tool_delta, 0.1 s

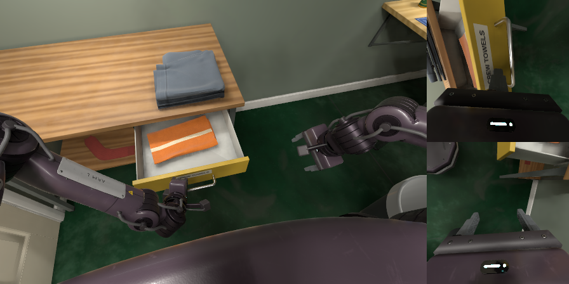R 279 571 322, -12 94 32, -34 -34 88, 87. L -101 692 272, 6 68 73, -5 73 -68, 0. Base. Head -14 57. Camera 1444, 0 84 54, 100 0 0

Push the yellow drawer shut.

R500500500 L492484518504500500500 B500500500 E500500
